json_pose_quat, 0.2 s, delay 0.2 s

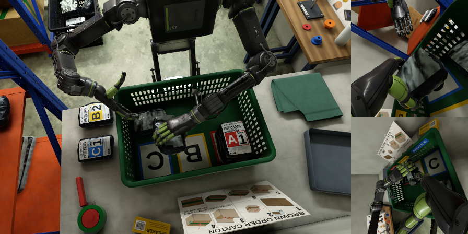R 400 -248 359, -17 98 -6, 70 8 -71, 96, tips 15 -36 106, 21 130 107, 4 130 108, -12 131 105, -30 123 86. L 537 -140 208, 34 -35 -88, -1 93 -37, 96, tips 15 12 122, 21 -117 116, 4 -114 120, -12 -112 118, -28 -110 98. Base. Camera 835 -171 1087, -40 7 -91, 18 98 -1
{"right": {"position": [0.400, -0.248, 0.359], "rotation": [0.655, -0.646, -0.335, -0.205], "gripper": 0.096, "thumb": [0.015, -0.036, 0.106], "index": [0.021, 0.130, 0.107], "middle": [0.004, 0.130, 0.108], "ring": [-0.012, 0.131, 0.105], "little": [-0.030, 0.123, 0.086]}, "left": {"position": [0.537, -0.140, 0.208], "rotation": [0.167, -0.036, 0.968, -0.185], "gripper": 0.096, "thumb": [0.015, 0.012, 0.122], "index": [0.021, -0.117, 0.116], "middle": [0.004, -0.114, 0.120], "ring": [-0.012, -0.112, 0.118], "little": [-0.028, -0.110, 0.098]}, "base": [0.000, 0.000, 0.000]}

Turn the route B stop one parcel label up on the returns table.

{"right": {"position": [0.406, -0.222, 0.357], "rotation": [0.747, -0.594, -0.234, -0.185], "thumb": [0.015, -0.037, 0.107], "middle": [0.004, 0.131, 0.108], "ring": [-0.012, 0.131, 0.104], "little": [-0.031, 0.125, 0.083]}, "left": {"position": [0.519, -0.116, 0.274], "rotation": [0.195, 0.001, 0.932, -0.307], "thumb": [0.015, -0.017, 0.125], "index": [0.021, -0.104, 0.122], "middle": [0.005, -0.105, 0.122], "ring": [-0.012, -0.108, 0.120]}}
